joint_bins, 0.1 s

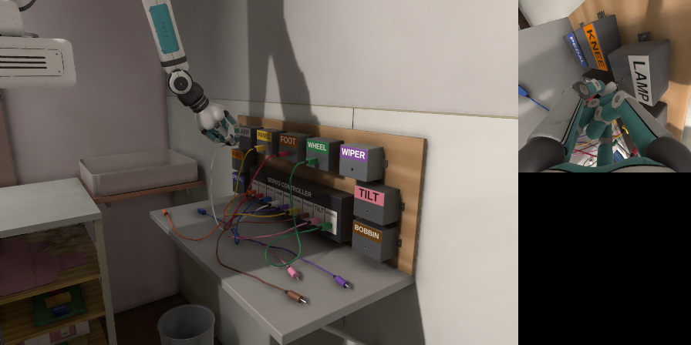R joints -28 50 111 45 -24 51, 634 223 230, 64 1 -77, 25 -95 20, 12, tips 0 -12 149, -20 6 98, 10 13 147, -6 12 146, 9 3 130. Torso joints 970. Base. Camera 85 -833 415, 51 83 -24, 85 -53 -2

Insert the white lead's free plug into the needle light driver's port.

130 128 125 134 134 119 0 128 128 128 128 128 128 128 128 128 128 128 128 128 128 128 128 128 128 128
